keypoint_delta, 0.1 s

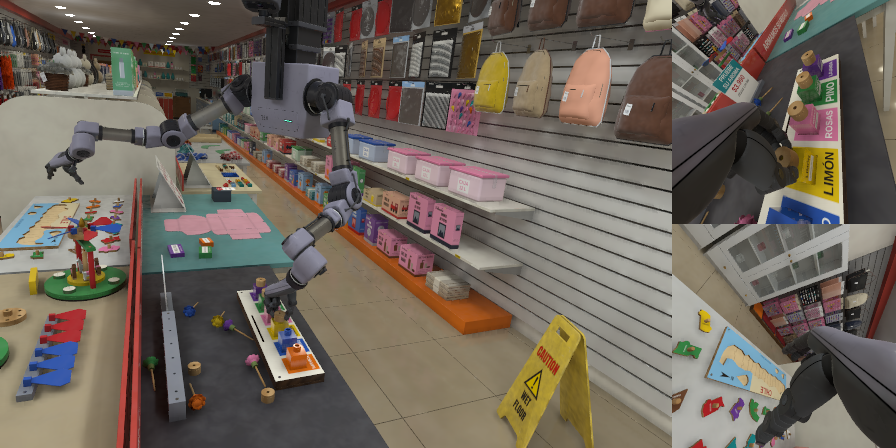R -1040 417 1743, -14 82 56, -99 -16 -2, 96, tips 15 -12 123, 26 105 124, 5 106 125, -16 106 122, -40 102 103. L -114 655 1209, 0 100 -2, 86 -1 -52, 25, tips 15 -26 124, 22 -65 124, 5 -67 124, -12 -43 56, -28 -40 51. Base. Camera 745, 2 28 96, 100 -8 0

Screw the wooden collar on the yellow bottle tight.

R499499500 L500501499476500499524500506t501474491i499509498m500512496r500500500l500500500 B500500500
